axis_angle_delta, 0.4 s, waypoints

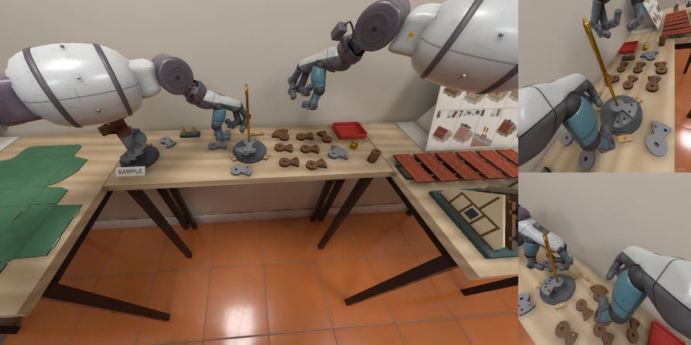R 790 -164 165, -10 28 -96, 94 34 0, 27, tips 24 25 133, 25 91 135, 9 54 93. L 773 44 62, -15 -16 -98, -68 73 -1, 26, tips 24 -26 133, 25 -91 135, 9 -54 92. Base. Camera 257 -5 430, 68 -4 -73, -6 -100 0

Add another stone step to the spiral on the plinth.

right position: 0.0 0.0 0.0; gripper: 2.7; thumb: 0.0 0.0 0.0; index: 0.0 0.1 0.0; middle: 0.0 0.0 0.0
left position: -3.0 2.7 -0.7; rotation: -0.06 0.02 1.00 21.7; gripper: 2.7; thumb: 0.0 0.0 0.0; index: 0.0 0.0 0.0; middle: 0.0 0.0 0.0
base: 0.0 0.0 0.0
